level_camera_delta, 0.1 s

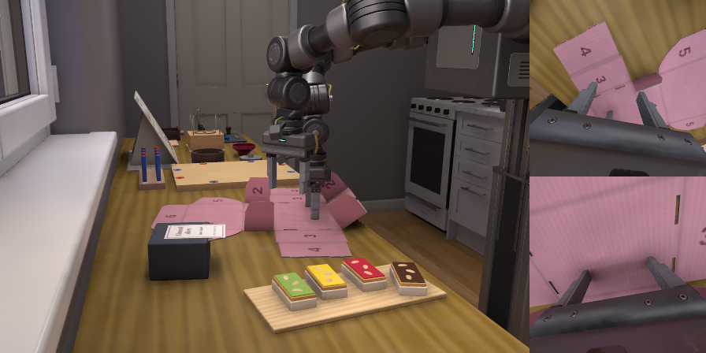R 126 391 1260, -1 100 0, -5 0 100, 99. L 52 281 1082, 0 100 0, -83 0 56, 70. Camera 1206, 0 23 97, 100 0 0

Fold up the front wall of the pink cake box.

R502512501500499499499 L459502509500456500500
